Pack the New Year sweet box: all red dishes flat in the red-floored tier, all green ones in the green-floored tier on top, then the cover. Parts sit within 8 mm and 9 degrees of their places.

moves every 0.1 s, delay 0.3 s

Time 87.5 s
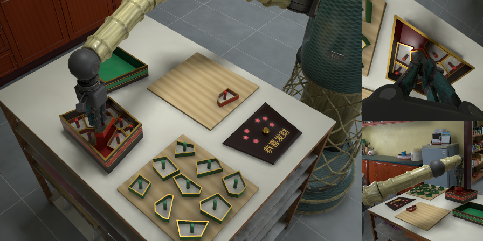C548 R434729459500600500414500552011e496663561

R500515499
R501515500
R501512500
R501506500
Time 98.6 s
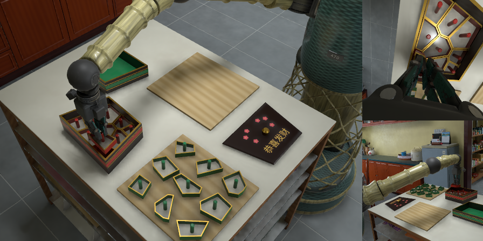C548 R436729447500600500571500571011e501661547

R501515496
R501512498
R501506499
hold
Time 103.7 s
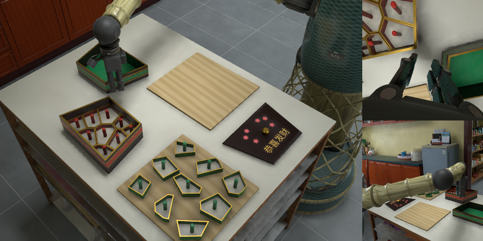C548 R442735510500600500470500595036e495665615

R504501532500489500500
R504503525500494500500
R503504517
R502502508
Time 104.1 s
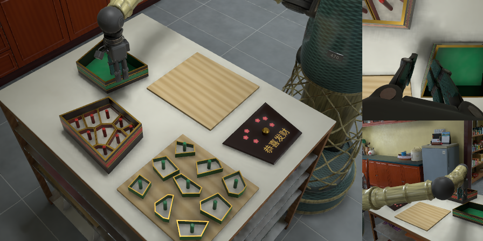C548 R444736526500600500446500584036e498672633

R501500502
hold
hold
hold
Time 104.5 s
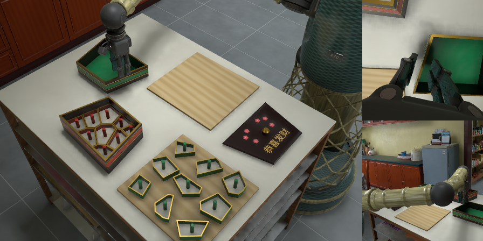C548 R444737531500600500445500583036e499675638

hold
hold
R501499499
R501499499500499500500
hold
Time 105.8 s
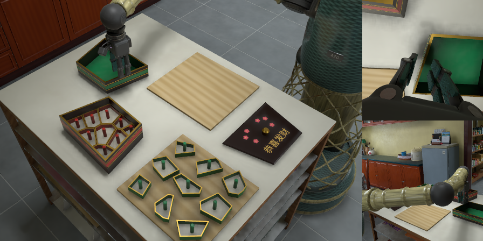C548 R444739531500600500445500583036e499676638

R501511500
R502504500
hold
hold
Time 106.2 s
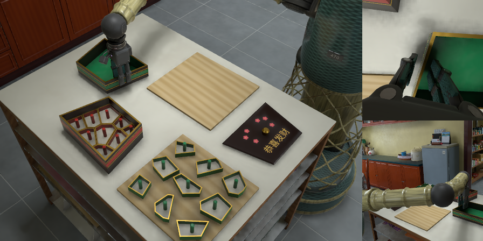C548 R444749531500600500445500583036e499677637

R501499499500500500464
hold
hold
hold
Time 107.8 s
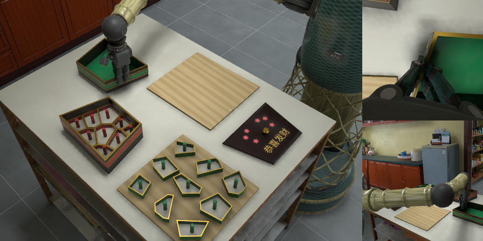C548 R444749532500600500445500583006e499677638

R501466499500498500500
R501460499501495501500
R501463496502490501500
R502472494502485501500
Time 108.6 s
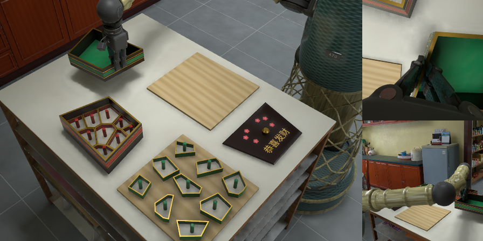C548 R443730531501600499428501569006e499673637

R498492489501481502500e497501492
R498493490501481502500e497501492
R498495490501482501500
R497496490501482501500
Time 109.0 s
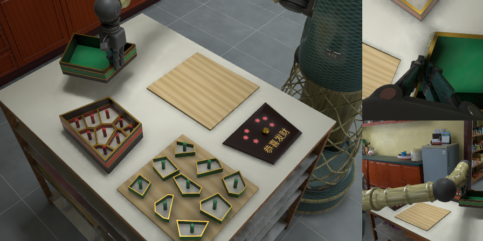C548 R442726527500600500411500545006e498670632

R496496490501482502500
R496497490500482502500
R496498490500482501500
R496498491500481501500
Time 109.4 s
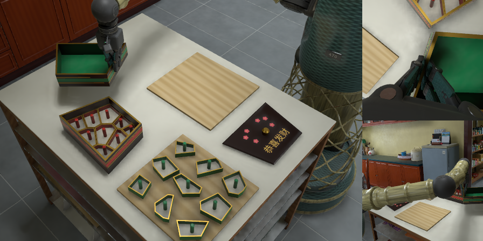C548 R440725522500600501402500518006e497667627

R495498491500481502500
R495498491500482502500
R495498491500482501500e498500491
R496498490500482501500
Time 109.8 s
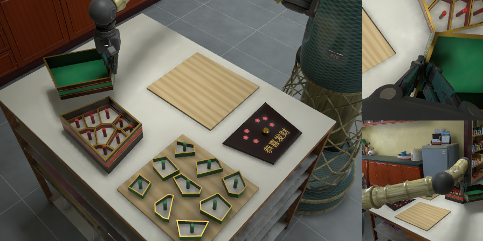C548 R439724518500600501400500493006e496666624

R496498490500482502500
R498496489500481502500
R498497488499481502500
R498497488499482502500
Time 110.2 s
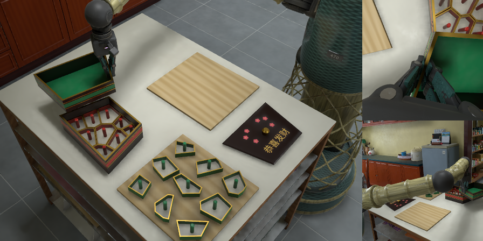C548 R436724513500600501408500462006e495665618

R498497489499482501500
R497497489499481501500e498503492
R497498489499481502500
R497499489499482502500
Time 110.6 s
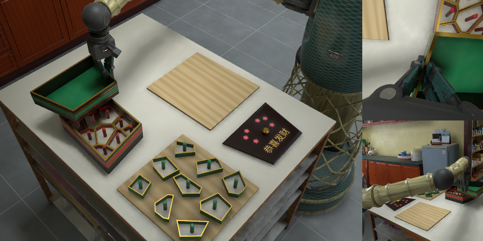C548 R435724509500600500423500437006e495664613

R496498490499482501500
R496498490499482501500
R497498489499482501500
R497497489499482501500
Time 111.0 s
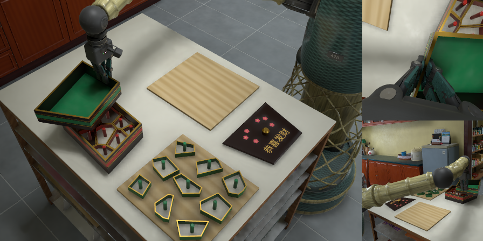C548 R434724504499600500441499419006e494664609

R497498489498481501500
R497498489497481501500e497504492
R497498489498482501500e498504492
R497499489498482501500e498502490
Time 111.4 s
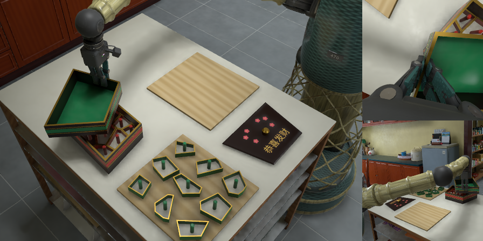C548 R431724499500600499470499405006e493663603

R497498489498482501500e498500489
R498498489498481501500e498502490
R497498490498481501500
R497499489498482500500
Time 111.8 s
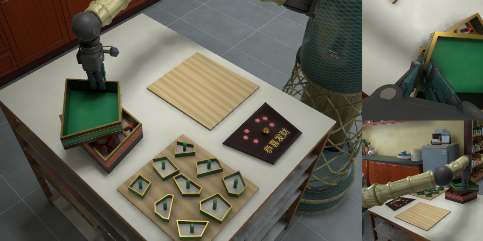C548 R430724495500600498498498400006e493664598

R497498488498482500500
R497499487499482500500
R495500485499482500500
R494501482498483500500
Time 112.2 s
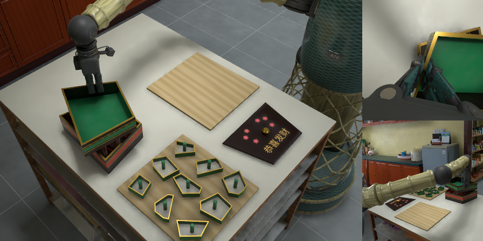C548 R428724491501600497524497403006e492665594

R495503484498489500500
R497504488499494500500
R499502494e498506492
hold
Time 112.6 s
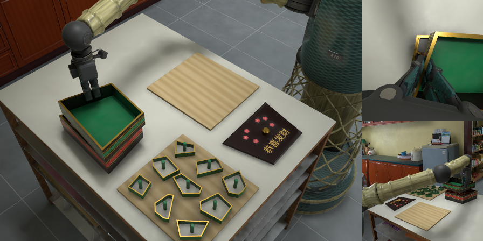C548 R425725484501600497548497413006e492665586

R501498500
R502497499
hold
hold
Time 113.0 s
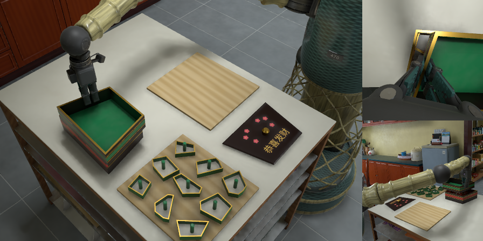C548 R425727482501600498551497414006e492667582

R501497501
hold
hold
R502498500499499499500
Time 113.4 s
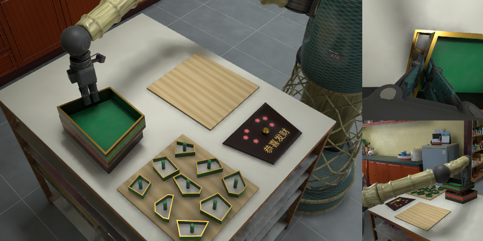C548 R425727481501600497551497414006e492666582

hold
hold
R497497507498500500500
R493498514
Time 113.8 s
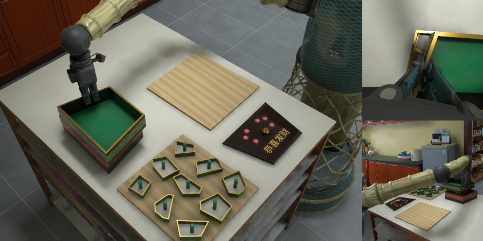C548 R425727482501600498552497415006e492666582

R491499518497500501500
R492501516497500501500
R496503509
R500504503
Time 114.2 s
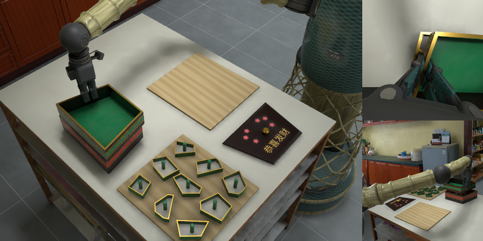C548 R422727486500600496552496415006e492667586

R501505501
R501504502
R501503501
R501503500
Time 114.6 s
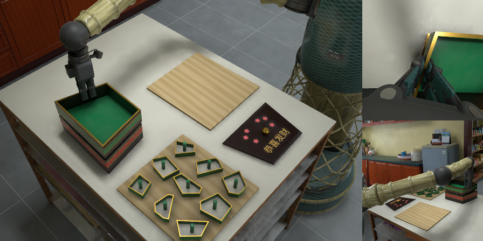C548 R421729489500600495552496415006e492667589

R501502499
hold
R502500499499499501500
hold
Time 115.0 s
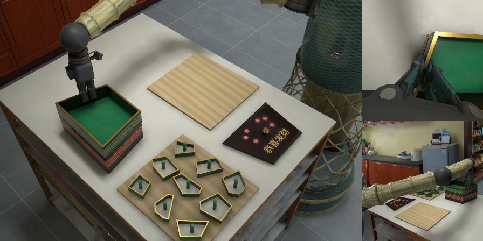C548 R420731489501600495552495415006e492668589

hold
R502499499500500502500
R503498499
R503498499499499503500
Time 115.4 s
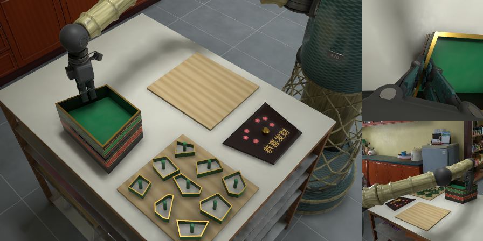C548 R420732489500600494552495415006e491669589

R503499500499499503500
R503500500
R502501499
R502501500
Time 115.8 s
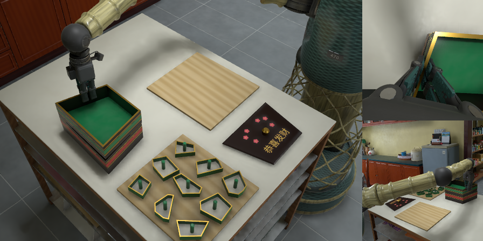C548 R421731490497600494552496415006e492668591

R502501500500499501500
hold
hold
R502496500
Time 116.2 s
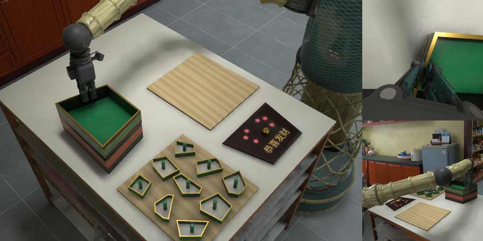C548 R421732490497600494552496415006e492668591

R502493500
R503493500500499502500e499500502
R503495500501498503500e499501502
R502498500
R502501501
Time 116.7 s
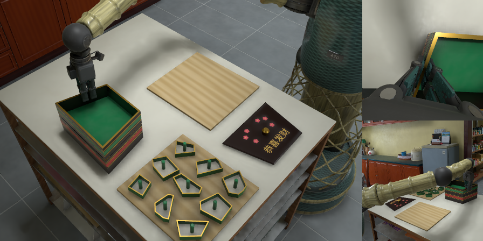C548 R421731490496600495552498415006e492668591

R502503501
R502503501
R502503500
R502502500
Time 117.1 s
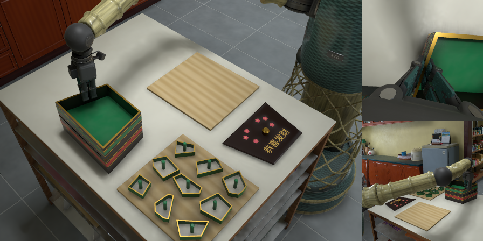C548 R421731490494600495552499415006e492668592

hold
hold
hold
R502500501500498501500
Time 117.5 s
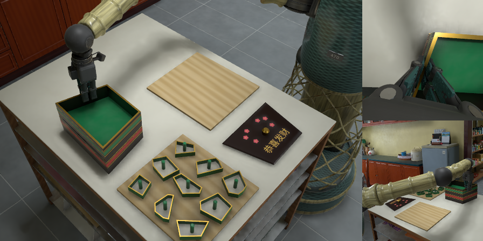C548 R421732490494600495552499415006e492668591

R502500501500498502500
hold
hold
R502501501500498501500
hold
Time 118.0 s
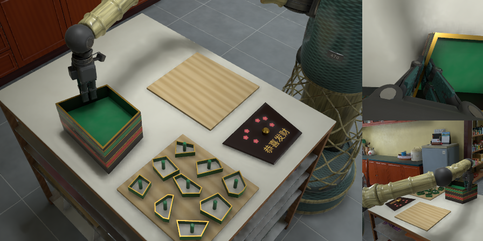C548 R421732490493600495552500415006e492668592

hold
R502498501
R502494501500498501500
R502493501499498502500
R502495501499498502500
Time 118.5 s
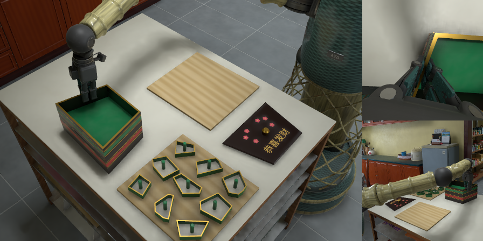C548 R421732490493600495552500415006e492668592

R501499501
R501502501
R501504500
R502503500
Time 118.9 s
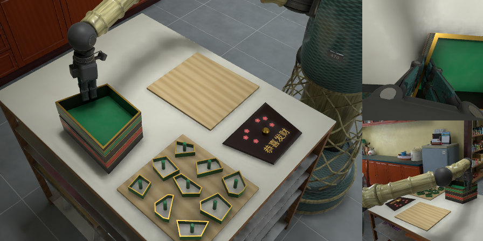C548 R421730490491599494552500415006e492668594

R502502500
R502502501
R502502500
hold
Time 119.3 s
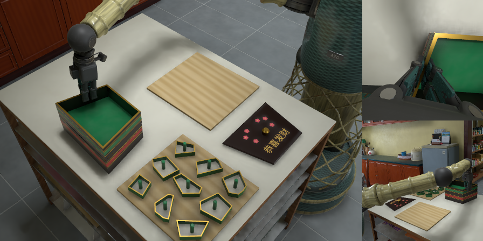C548 R421732490491599494552500414006e492668593

hold
R502501500500498501500
R502500500
R502500500500498502500
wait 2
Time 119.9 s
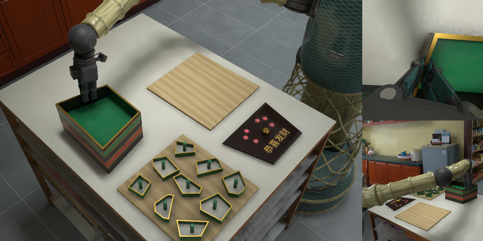C548 R421732490491599494552500415006e492668593

R502501501499498501500
hold
hold
R501498500499500499500
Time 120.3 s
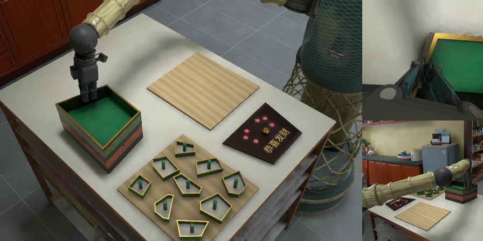C548 R421732490489599494552500414006e492668594

hold
hold
hold
R501499500501500501517
